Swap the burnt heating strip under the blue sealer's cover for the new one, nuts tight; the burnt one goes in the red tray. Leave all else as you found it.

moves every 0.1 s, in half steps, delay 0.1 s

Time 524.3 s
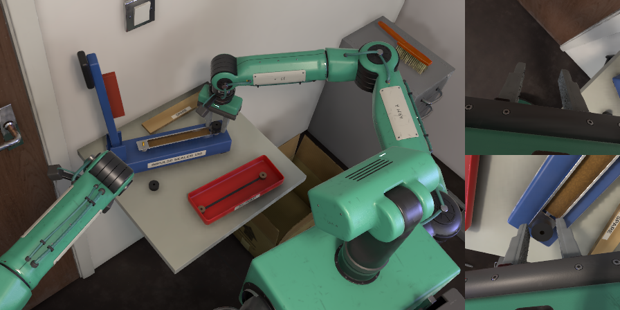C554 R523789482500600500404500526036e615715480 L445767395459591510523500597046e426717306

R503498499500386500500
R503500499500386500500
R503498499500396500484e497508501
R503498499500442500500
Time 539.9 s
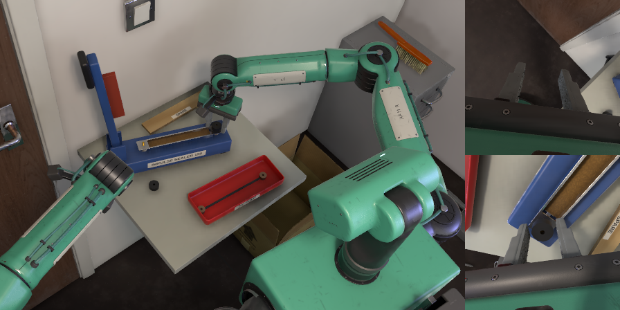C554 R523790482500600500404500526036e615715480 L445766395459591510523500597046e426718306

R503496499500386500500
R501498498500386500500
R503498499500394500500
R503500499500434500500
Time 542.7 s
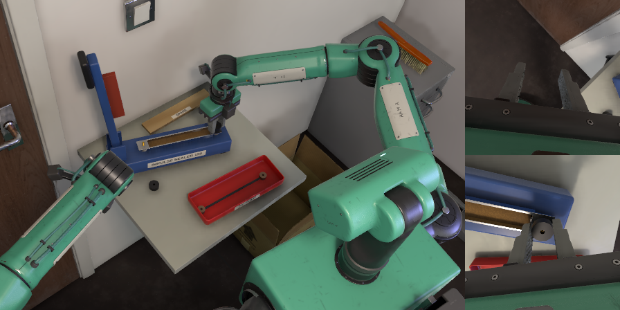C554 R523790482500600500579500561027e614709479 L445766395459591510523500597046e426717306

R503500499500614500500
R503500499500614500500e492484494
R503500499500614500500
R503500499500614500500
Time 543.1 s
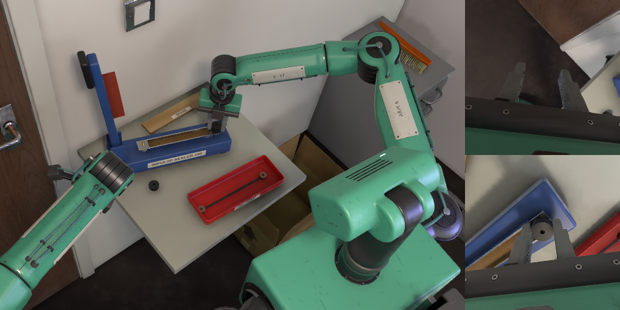C554 R523790482500600500598500478027e612705478 L445767395459591510523500597046e426717306

R503500499500606500510
R503500499500560500509
R503500499500504500500
R503498499500448500500
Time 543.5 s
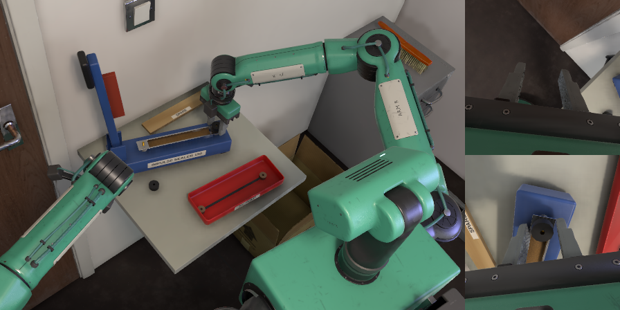C554 R523790482500600500570500428037e611702477 L445767395459591510523500597046e426718306

R503496499500406500500e501512503
R503498499500388500500
R501498498500386500500
R501498498500386500500
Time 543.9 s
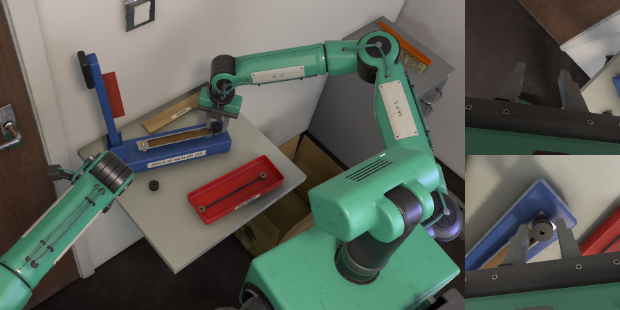C554 R524790482501600500600499490036e612705478 L445766395459591510523500597046e426718306

R503498499500386500500
R503498499499386502500e502514504
R503498499500386500500
R503498499500386500500
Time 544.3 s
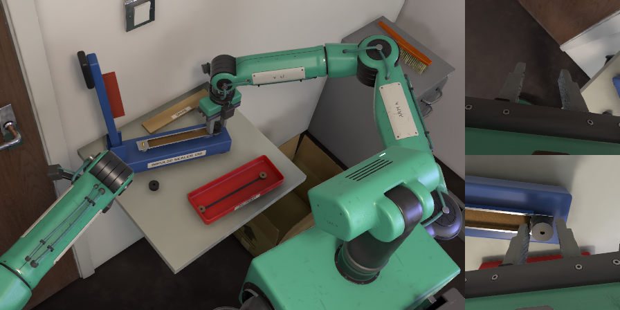C554 R523790483500600500571500570036e613708479 L445766395459591510523500597046e426717306

R503500499500386500500
R503498499500384500500
R504498498500386500500e499512502
R503498499500386500500
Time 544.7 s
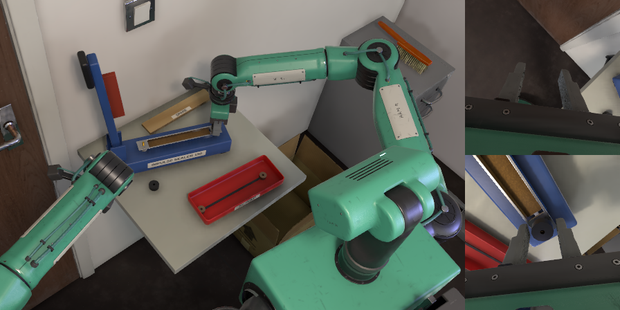C554 R524790482500600500491500600036e614712480 L445767395459591510523500597046e426717306

R500498500500386500500
R503498499500386500500e499512502
R503498499500386500500
R503498499500386500500
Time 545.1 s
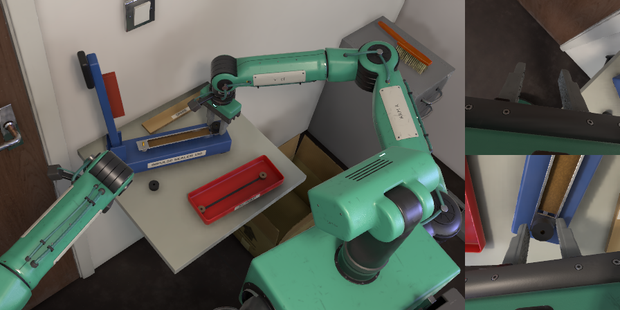C554 R523790482500600500417500556036e615714480 L445766395459591510523500597046e426717306

R503500499500386500500e497508501
R503498499500386500500
R501496498500386500500
R503498499498386499500
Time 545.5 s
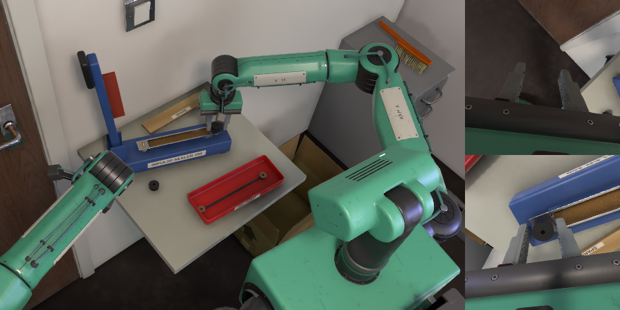C554 R524790482500600500404500472036e616715480 L445767395459591510523500597046e426718306

R503500499501394498500
R503500499500434500500
R501498498500478500500
hold
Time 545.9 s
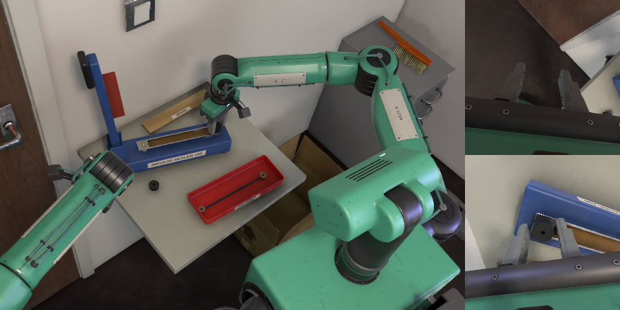C554 R524790483500600500438500422036e616718480 L445766395459591510523500597046e426718306

hold
R503498499500506500464
R503496499500518500500e494492498
R503498499500552500500
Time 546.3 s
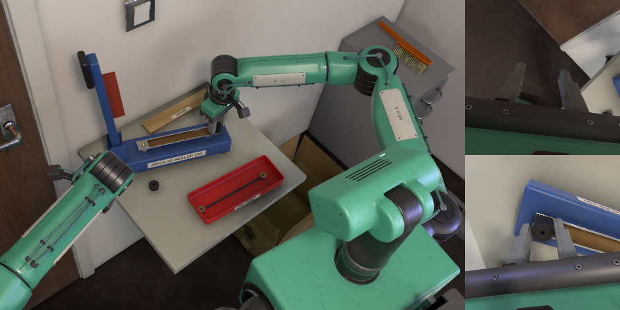C554 R523790482500600500435500424027e616718480 L445767395459591510523500597046e426718306

R503498499502586501500
R503498499502602501500
R503498499500604500500
R503498499500604500500e497490498
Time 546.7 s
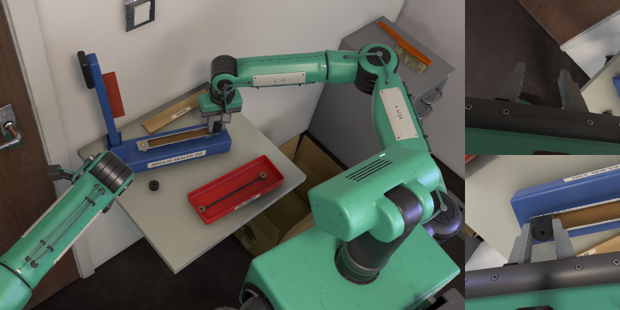C554 R523790482500600500402500479027e615716480 L445767395459591510523500597046e426718306

R503498499500604500500
R503498499499604502500
R503498499501604503500
R503498499502604501500e492488497
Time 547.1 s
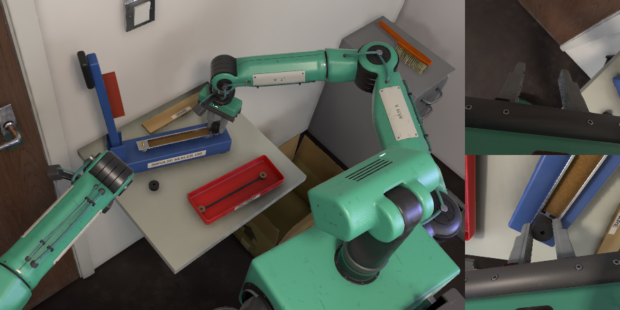C554 R523790482500600500417500556027e615715480 L445767395459591510523500597046e426718306

R503498499502604501500
R503498499502604501500
R503498499502600501500
R503498499502584501500
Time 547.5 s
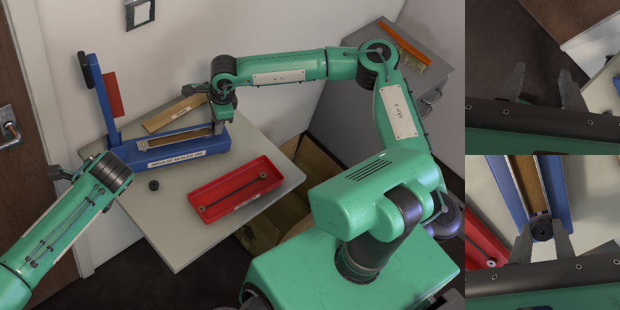C554 R523790482500600500481500598027e614712480 L445767395459591510523500597046e426718306

R503498499502568501500
R503498499502562501500e492490497
R503498499500556500500
R503498499500536500500
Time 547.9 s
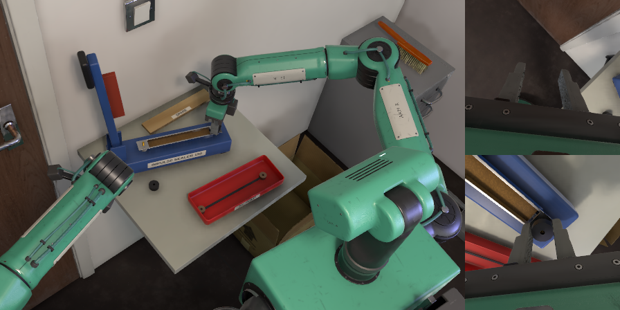C554 R523790482500600500533500595027e614711479 L445766395459591510523500597046e426718306

hold
hold
R503498499500502500510
R503498499500502500509
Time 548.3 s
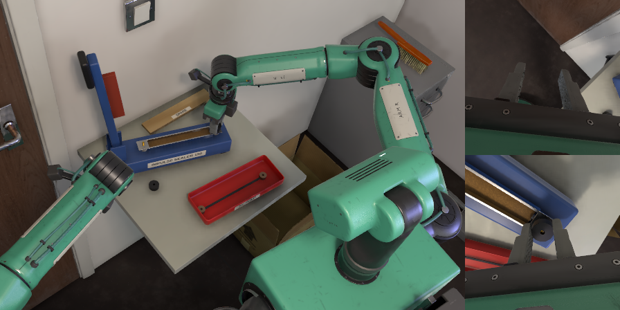C554 R523790482500600500542500591027e614710479 L445767395459591510523500597046e426718306

hold
hold
hold
hold
R502480497
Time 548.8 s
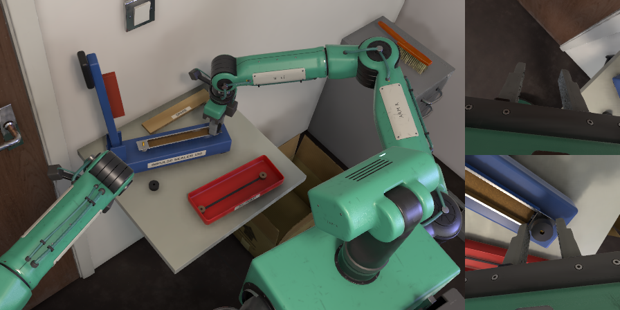C554 R523790482500600500542500591036e614710479 L445767395459591510523500597046e426718306

R501462496502498501500
R490448486504484508500
R474444473506468516500
R460460459507452526500
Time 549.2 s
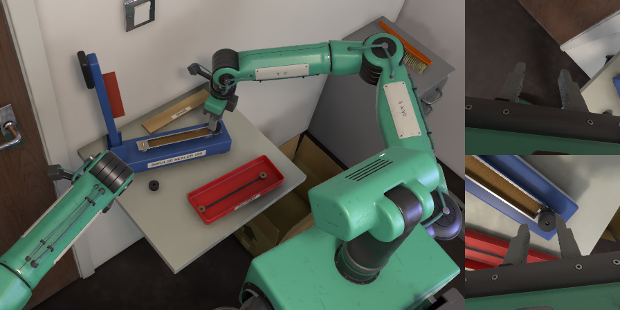C554 R521782480496600502534500594036e615707479 L445767395459591510523500597046e426718306

R447482446506438535500
R438494435501434539500
R432494429498436539500e496540507
R430500425496446536500e481544504
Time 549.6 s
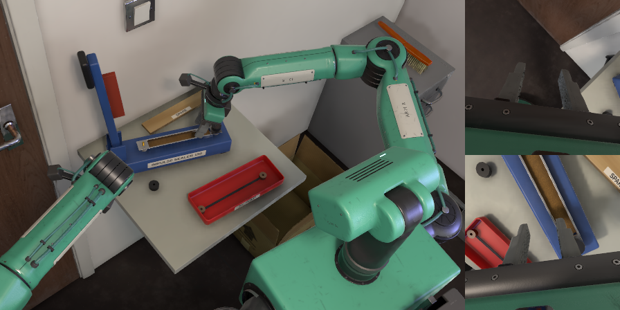C554 R508778468470595496489501599036e617710480 L445766395459591510523500597046e426718306

R429506419492460531500e464546500
R429512422491478525500
R429518426493492522503
R434532432493498517500
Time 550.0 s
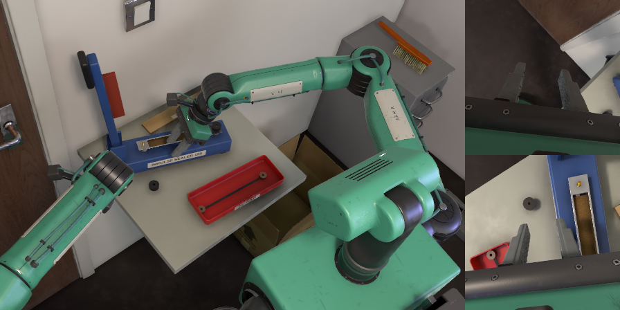C554 R492780451453586482464500593037e611718480 L445767395459591510523500597046e426717306

R444546439496500514500
R467564463496500509500
R489576488
R501564498
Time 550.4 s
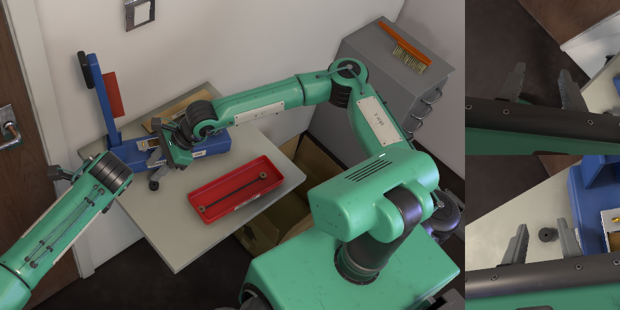C554 R482792440446581478463500593039e600727477 L445767395459591510523500597046e426717306

R503542499
R503520499
hold
hold
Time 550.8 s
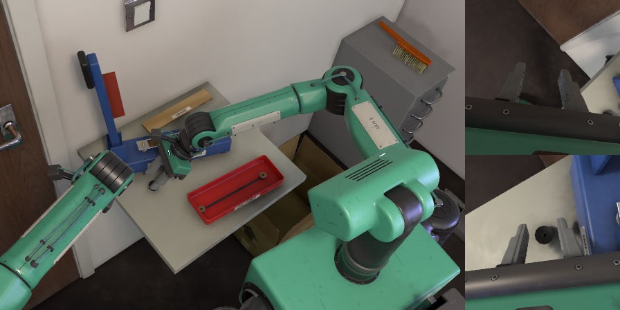C554 R481800440445581478463500593039e599733477 L445766395459591510523500597046e426717306

hold
R506506502
R507516500e500502500
R506520499e498506499
R506520499
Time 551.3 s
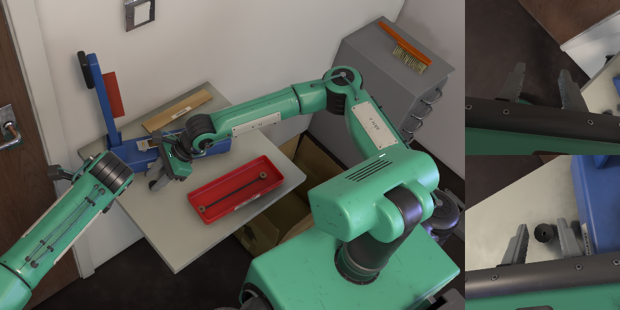C554 R482803440445581478463500593039e599734477 L445767395459591510523500597046e426718306

R506518499
R503516499
hold
hold
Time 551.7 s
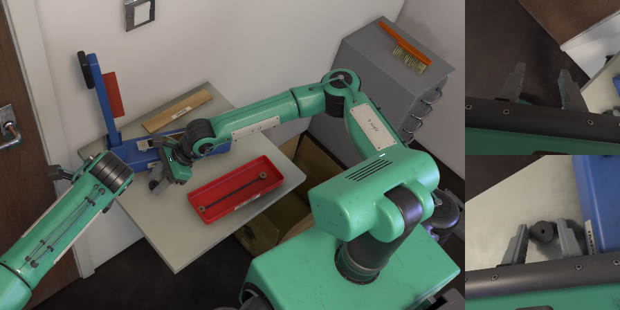C554 R482807440445581478463500593039e599736476 L445767395459591510523500597046e426717306

R503498499502500501461
hold
R503498499500500500500
hold
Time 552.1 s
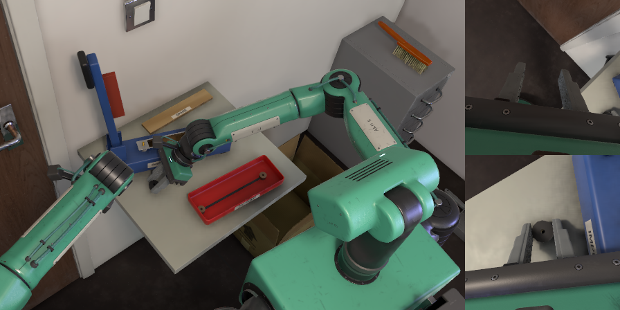C554 R482807440445581479463500593027e599736476 L445767395459591510523500597046e426717306

hold
hold
R504482498
R504464498
R503442499
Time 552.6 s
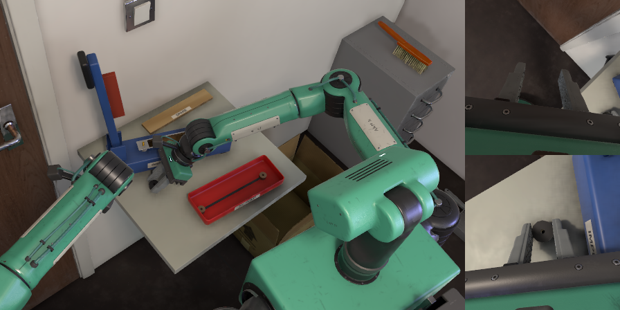C554 R482806440445581479463500593027e599735477 L445767395459591510523500597046e426717306

R502426501
R500416507500492500500
R497416519500482500500
R492440541500468500500
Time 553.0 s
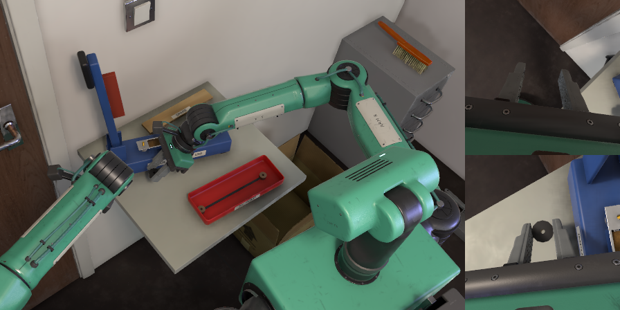C554 R482791441446581478461500592027e601728477 L445766395459591510523500597046e426717306

R488468557500456500500
R487490563498450499500
R488498564500450500500
R488502562501450503500
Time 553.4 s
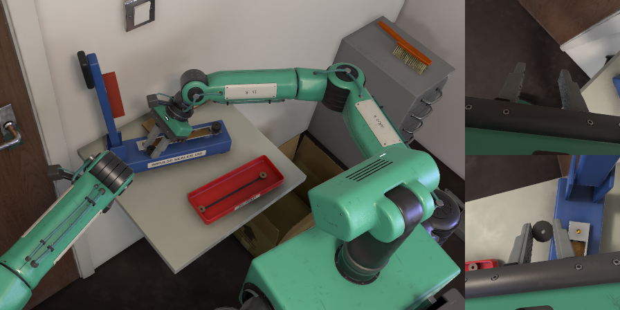C554 R479782453456581462435501576027e597732476 L445767395459591510523500597046e426717306

R490502558502452501500
R493500546502462501500
R498500532502476501500
R502500516502488501500
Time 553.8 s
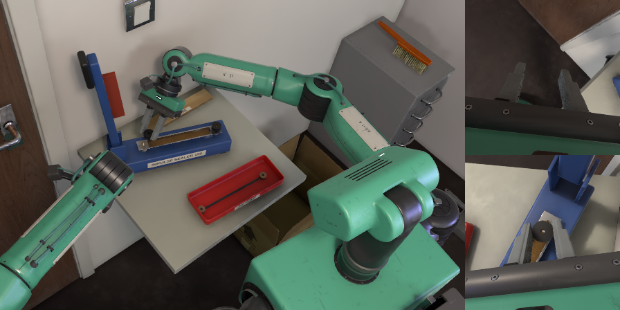C554 R477783465471581449413500550027e584735470 L445767395459591510523500597046e426717306

R504498505
hold
hold
R494500484
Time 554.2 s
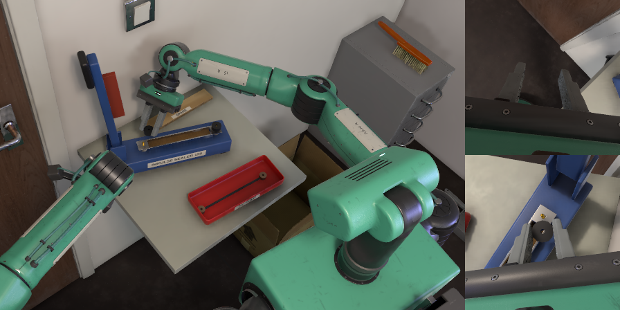C554 R477783468473581448411500545027e581735468 L445766395459591510523500597046e426717306

R487500472
R488504471
R493506478
R498508489
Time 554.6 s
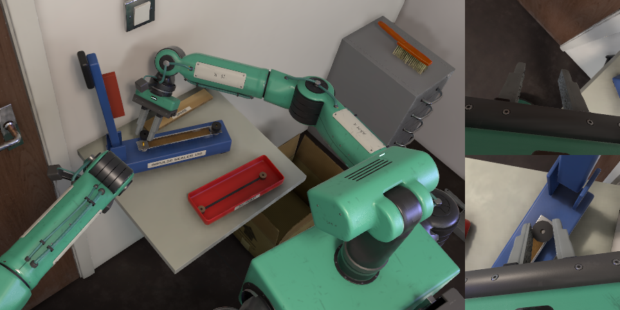C554 R474784463473581448411500545027e579736467 L445767395459591510523500597046e426717306

R502510497
R503510499
R503510499500500500500
R503510499
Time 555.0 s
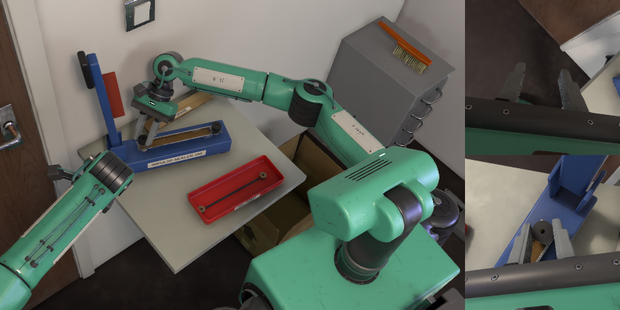C554 R473786462473581448411500545027e579737467 L445767395459591510523500597046e426717307

R503508499
R503504499
hold
hold
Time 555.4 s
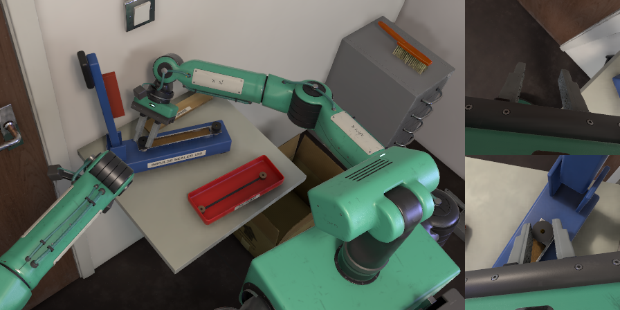C554 R474788462473581448411500545027e579738467 L445766395459591510523500597046e426717306

R500502500500538500500
R499502502500576500500
R501502503500586500500e573476539
R501502503500584500500
